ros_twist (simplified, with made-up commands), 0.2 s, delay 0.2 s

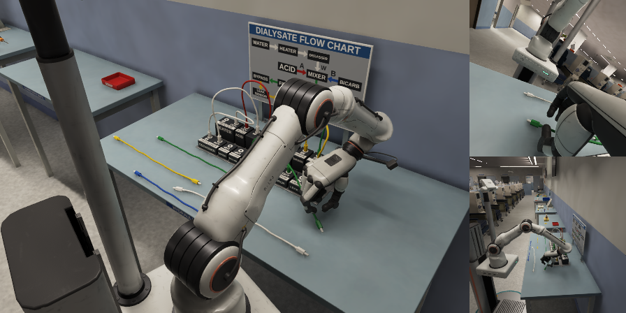R 501 122 43, -25 -1 -97, -95 18 25, 8, tips 24 45 155, 25 88 157, 9 62 105, -14 57 94, -30 55 85. Base. Camera -137 -444 836, 44 69 -57, 83 -56 -5

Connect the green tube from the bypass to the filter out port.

twist: {linear: {x: -0.009, y: 0.020, z: -0.054}, angular: {x: 0.00, y: 0.00, z: 0.00}}
gripper: {position: 0.009}
thumb: {thumb_x: 0.000, thumb_y: 0.000, thumb_z: 0.000}
index: {index_x: 0.000, index_y: 0.000, index_z: 0.000}
middle: {middle_x: 0.000, middle_y: 0.000, middle_z: 0.000}
ring: {ring_x: 0.000, ring_y: 0.000, ring_z: 0.000}
little: {little_x: 0.000, little_y: 0.000, little_z: 0.000}
cmd_vel: {linear: {x: 0.000, y: 0.000}, angular: {z: 0.00}}
